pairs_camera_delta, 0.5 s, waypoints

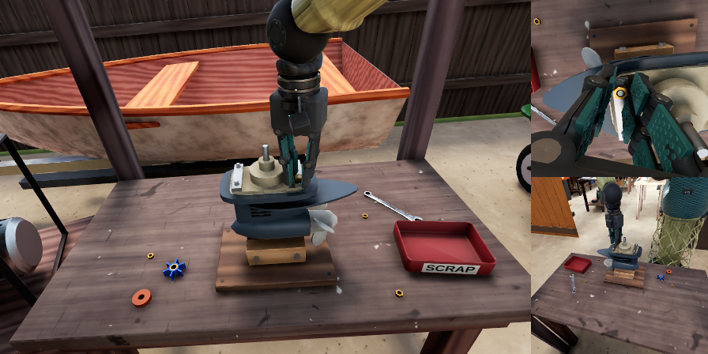R 62 -11 533, 7 82 57, -93 -15 34, 19. Base. Camera 553, -7 -82 -56

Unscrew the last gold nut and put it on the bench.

position x=+1 y=-7 z=-6 rotation rx=+3.7 ry=+46.4 rz=+32.1 | base forward=+0 left=+0 turn_left=+0.0
